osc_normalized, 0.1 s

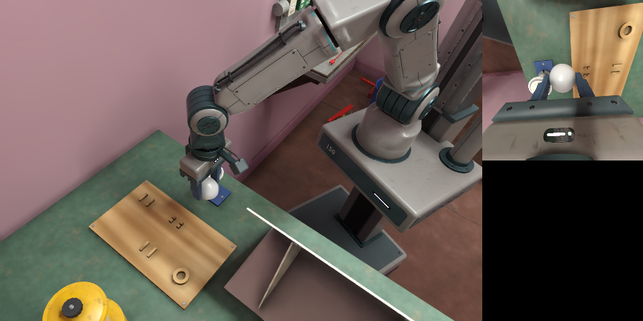R 572 -68 110, 0 0 -100, 93 37 0, 50. Camera 791 342 738, -39 -53 -75, -85 52 9

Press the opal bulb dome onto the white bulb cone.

[-0.068, -0.082, 0.000, 0.000, 0.000, 0.000, 0.28]
